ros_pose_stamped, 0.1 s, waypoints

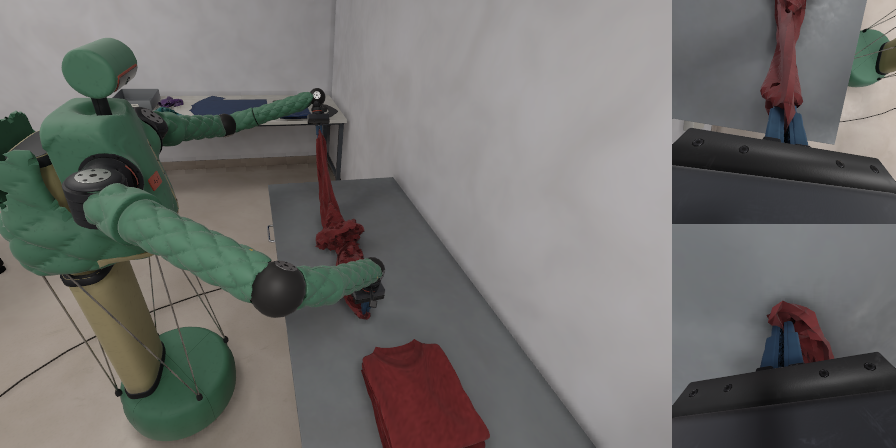R 830 -297 815, 0 1 -100, -100 -8 0, 3. L 808 613 1131, 0 -48 -88, -100 0 0, 3. Base. Camera 488 -1086 1814, 20 79 -58, 98 -21 5
right_pose: {position: {x: 0.8296, y: -0.2972, z: 0.8149}, orientation: {x: -0.735, y: 0.678, z: 0.003, w: 0.001}}
right_gripper: {position: 0.0030}
left_pose: {position: {x: 0.8084, y: 0.6128, z: 1.1309}, orientation: {x: 0.685, y: -0.686, z: 0.174, w: 0.173}}
left_gripper: {position: 0.0030}
base: {forward: 0.0000, left: 0.0000, turn_left: 0.000}

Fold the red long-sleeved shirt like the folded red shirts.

right_pose: {position: {x: 0.8296, y: -0.2972, z: 0.8209}, orientation: {x: -0.734, y: 0.679, z: 0.001, w: 0.003}}
right_gripper: {position: 0.0056}
left_pose: {position: {x: 0.8088, y: 0.6128, z: 1.1307}, orientation: {x: 0.685, y: -0.686, z: 0.174, w: 0.174}}
left_gripper: {position: 0.0044}
base: {forward: 0.0003, left: -0.0003, turn_left: 0.000}
